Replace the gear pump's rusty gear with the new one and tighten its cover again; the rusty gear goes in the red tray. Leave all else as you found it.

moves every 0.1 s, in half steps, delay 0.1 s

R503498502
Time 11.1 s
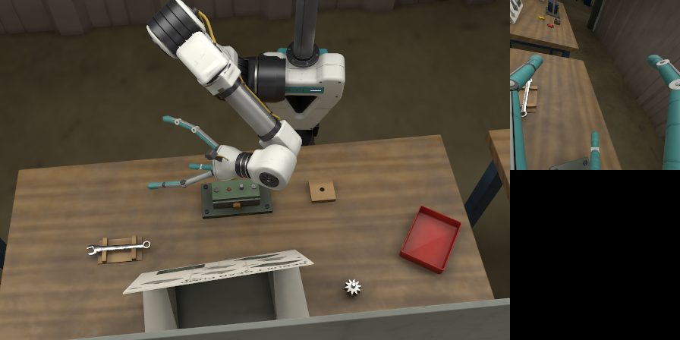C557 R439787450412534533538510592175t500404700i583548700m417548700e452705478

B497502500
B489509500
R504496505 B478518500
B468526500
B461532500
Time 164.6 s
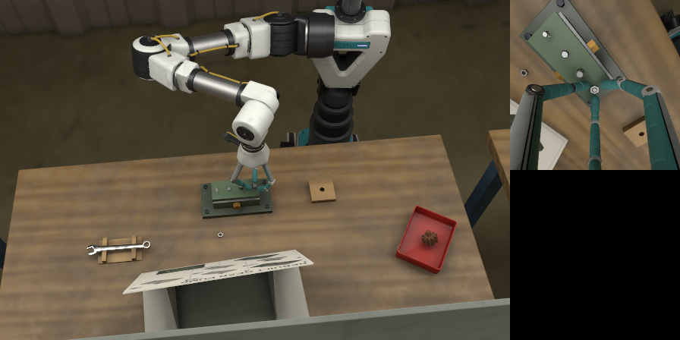C557 R489834458500600501578500563021t500483699i515508700m486508700e423772520

R502498501499350497500
R502498501500350500500e497512501
R502498501500370500500t500505500i495497500m505497500
R503496502500404500500
R503496504500442500500t500505500i495497500m505497500
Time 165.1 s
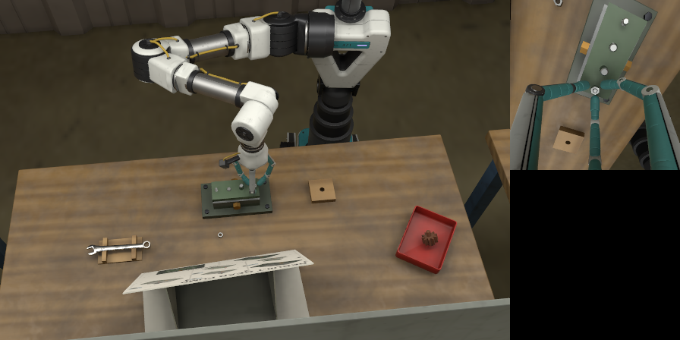C557 R489835458500600501488499599016t500486699i513507700m488507700e423773519

Rt500505500i499500500m501499500
Rt500502499i496498498m504498498
Rt500506497i491495496m510495496
Rt500509496i487492494m514493494
R502498501i488493495m512493495
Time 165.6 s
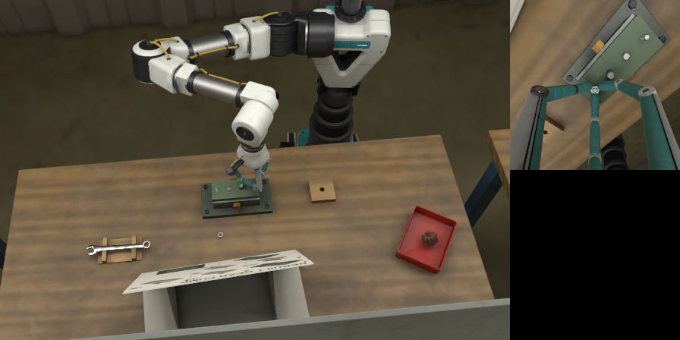C557 R489835458500600501470499595010t500489699i510505699m491505699e423774519

R502498501500508500500t500509497m512493495
R502496501500548500500i488494496e499496506
R502496501500594500500t500509497
R503496502499628502500i487493495m513492495
R503498502499642502500t500509497
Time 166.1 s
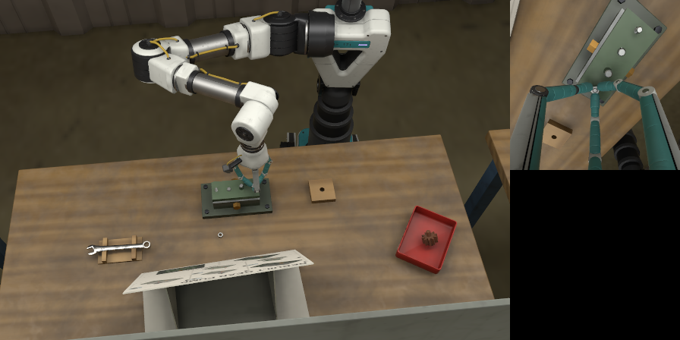C557 R489835458500600501501499600009t500489699i510505699m491505699e423773520

R503498502499646502500t500510497e500490509
R502496501500648500500
R502496501500650500500
R502496501500650500500e499494506
R503496504502650501500
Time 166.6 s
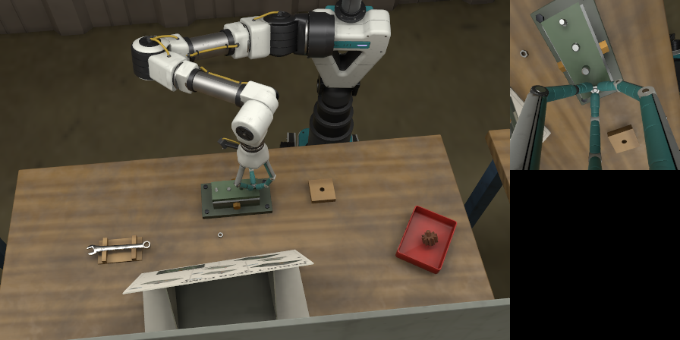C557 R489835458500600500581500558009t500490699i510505699m491505699e423771520

R503496504502650501500
R503496502502650501500e500492504
R503496502499650502500
R503496502499650502500e502486505
R503496502499650502500
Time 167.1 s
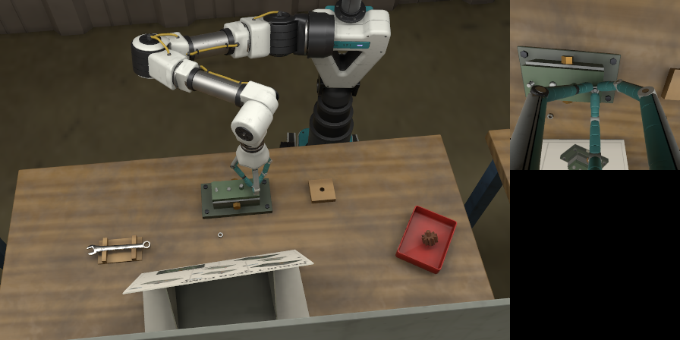C557 R489835458500600500585500447009t500489699i510505699m491505699e423769521

R503496502500650500500
R503496502500650500500e499494506
R503496502500650500500
R503496502500650500500
R503496502500650500500e498494508
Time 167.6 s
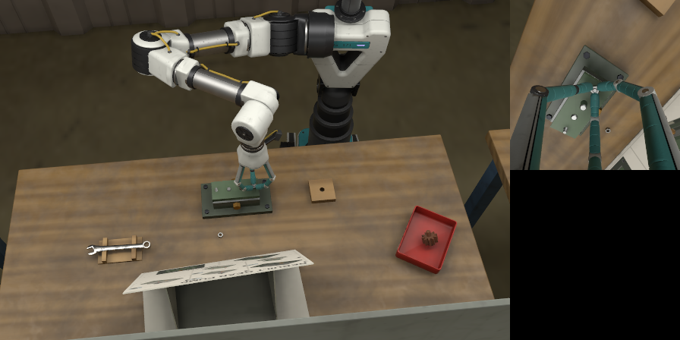C557 R489835458500600500494500400009t500489699i509505699m491505699e424767521

R503496502500650500500i488492495m514491494
R503496502499650502500e502488505
R503496502501650503500
R503496502501650503500
R502496501500644500500t500507497i491494496m510493495e502490505
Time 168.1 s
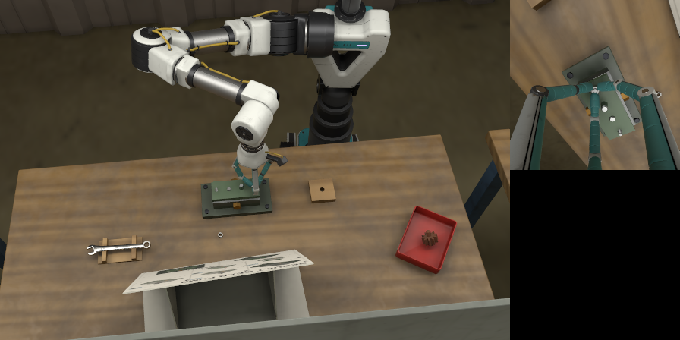C557 R489835458500600501410500457009t500490699i509505699m491505699e424765521

R502496501500614500500t500502499i497498499m504498499
R503496502500578500500t500499500i501500500m499500500
R503496502500542500500t500499500i501501500m499501500
Rt500498500i501501500m498500500
Rt500498500i502501500m498500500
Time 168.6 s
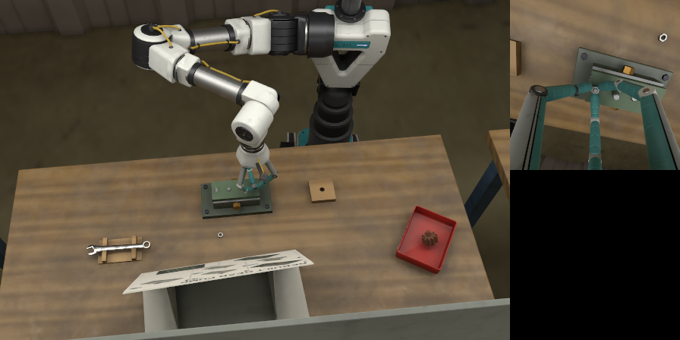C557 R490835458500600501402500521013t500488699i511506700m489507700e425763522

Rt500497500i503502500m497501500
hold
Rt500498500
R501498503500474500500
R501498503500428500500
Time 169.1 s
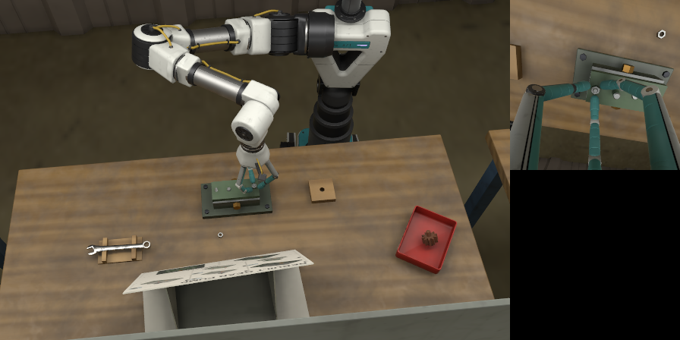C557 R490835458500600501402500522020t500484699i514508700m485508700e425763522

R501498503498386499500t500499501e496512503
R503498502498362499500
R503498502498354499500
R503498502500352500500
R502498501500352500500e496514500
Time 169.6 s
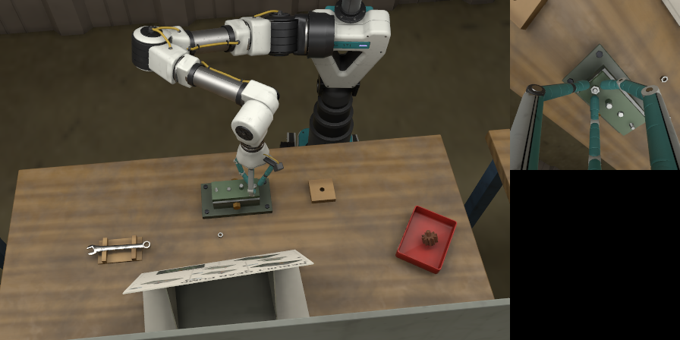C557 R490835458500600500418501442021t500483700i514508700m485508700e424766522

R502498501500350500500
R502496501500350500500
R502498501500350500500m500502500e495514502
R502498501500350500500m500501500
R503498504500350500500e496510503
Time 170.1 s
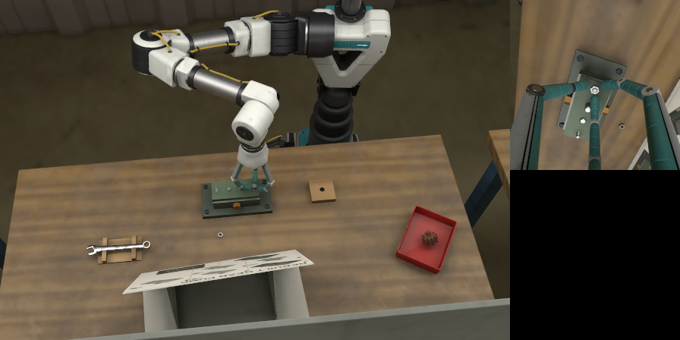C557 R489835458500600500511500401021t500483700i514508700m486508700e424768521

R503498504500350500500
R502498501501350498500
R502496501501350498500e496510503
R503496502501350498500
R503496502498350499500
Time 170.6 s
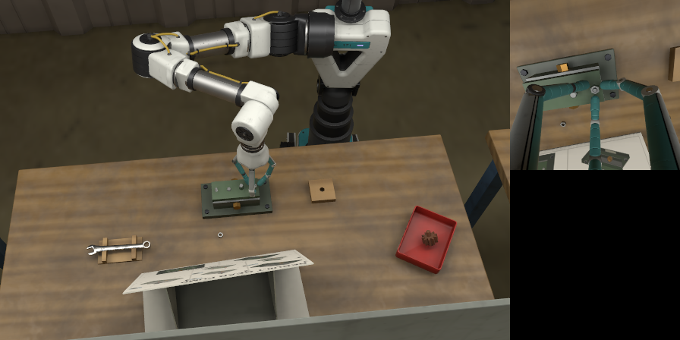C557 R489835458500600501593500462021t500483700i514508700m486509700e423770521

R503498502498350499500e496512503
R501498503498350499500
R501498503500350500500
R503498504500350500500e497512501
R503498502500352500500
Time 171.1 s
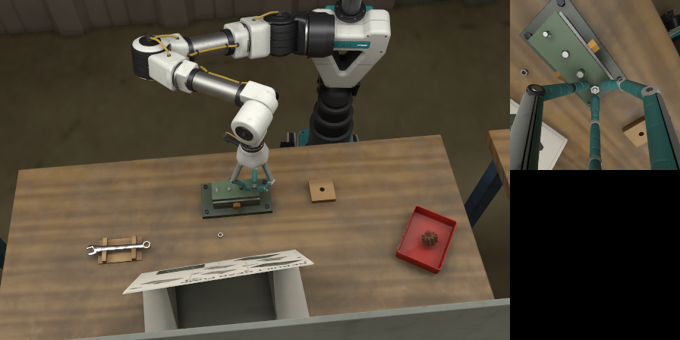C557 R489835458500600501578499563021t500483700i514508700m486509700e423772520

R503498502498352499500
R503498502498350499500e496512503
R501498503500370500500t500506500i495497500m505497500
R502496501500404500500
R502498501500442500500t500506500m505497500
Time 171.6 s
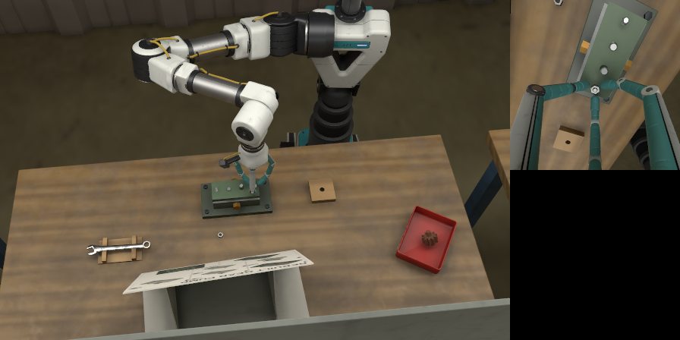C557 R489835458500600501488499599015t500486700i512507700m488507700e423773519

Rt500501499i499500499m505497499
Rt500505498i494496498m506496498
Rt500509496i489493495m511494495
Rt500509497
hold
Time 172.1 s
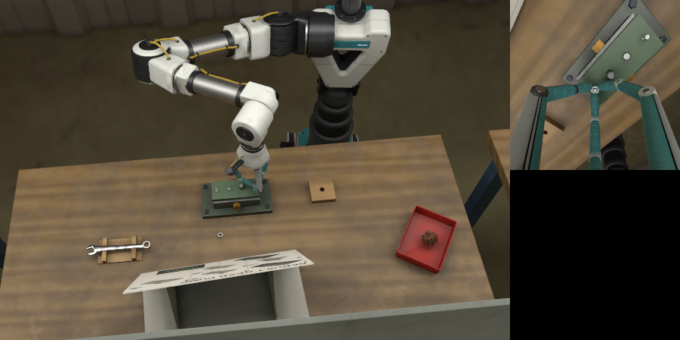C557 R489835458500600501470499595010t500489699i510506699m491506700e423774519

R502496501500508500500
R502496501500548500500i490495497e499496506
R502496501499592502500
R503496504499628502500
R503498504499642502500
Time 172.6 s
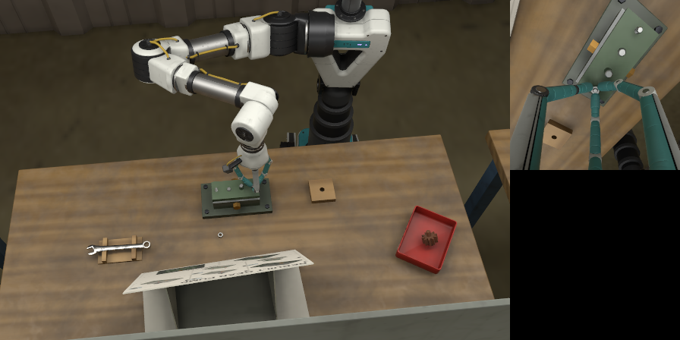C557 R489835458500600501501499600009t500490699i510506700m491506699e423773520

R503498504500648500500t500508497i488493495m511493495e501490507
R503496504500650500500t500510497i487493495m513492495
R503496502500650500500i486492494m514491494
R503496502502650501500t500511496m514492494e500492504
R503496502502650501500
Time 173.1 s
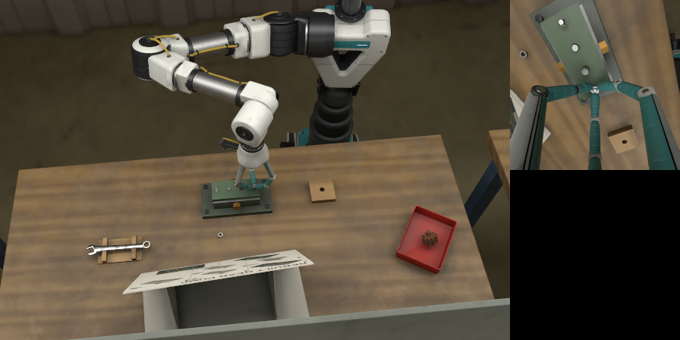C557 R489835458500600500587500549009t500489699i509506699m491505699e423771520

R503496502502650501500
R503496502499650502500e498492508
R503496502499650502500
R503496502499650502500
R503496502500650500500e499494506
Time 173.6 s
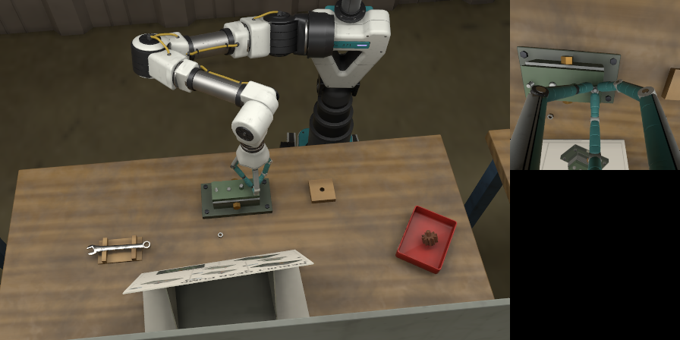C557 R489835458500600500585500447009t500489699i509506699m491505699e423769521

R503496502500650500500
R503496502500650500500e502488505
R503496502500650500500
R503496502500650500500
R503496502500650500500e498494508
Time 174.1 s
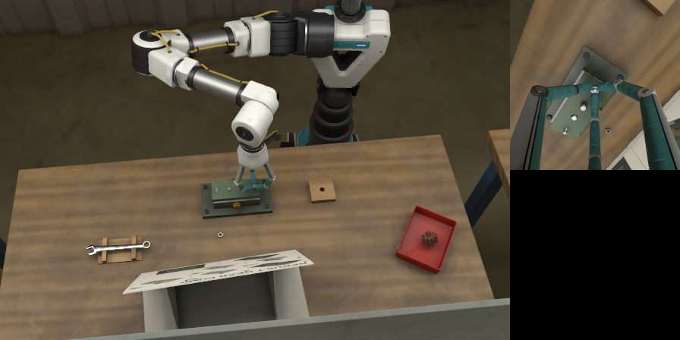C557 R489835458500600500494500400009t500489699i509506699m491505699e424767521

R502496501500650500500
R503496502501650503500
R502496501501650503500e500492504
R502496501499650502500
R502496501499644502500t500507498i490494496m511494496e501488507
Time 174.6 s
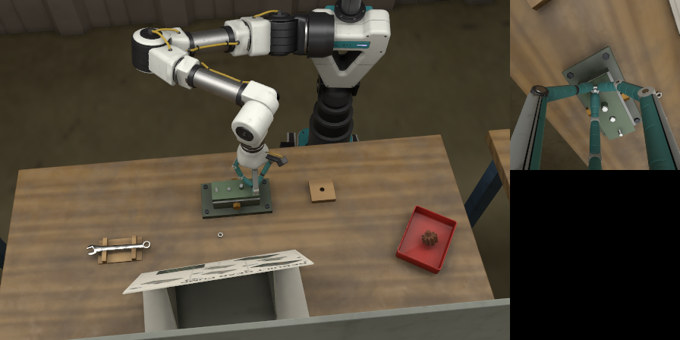C557 R489835458500600501415500448009t500490699i509506699m491505699e424765521

R503496502500614500500t500503499i497498499m504498499
R503496502500576500500t500499500i500501500m499500500
R503496502500540500500i501501500m499501500
Rt500498500i501501500m499500500
Rt500498500i502501500m498500500
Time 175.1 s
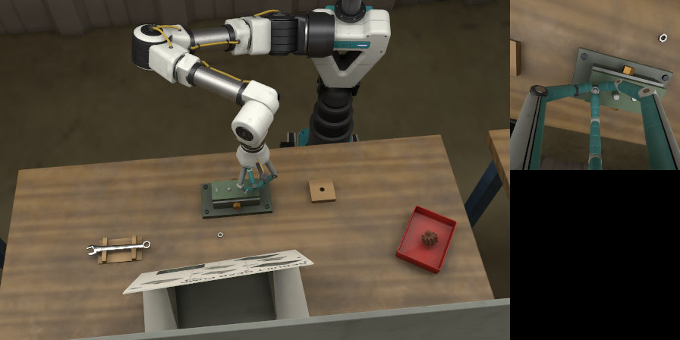C557 R490835458500600501402500520013t500488699i511507700m489507700e425763522

R501498503500502500500t500497500i503501500m497501500
Rm497501499
Rt500498500
hold
R503496502500492500500t500499500
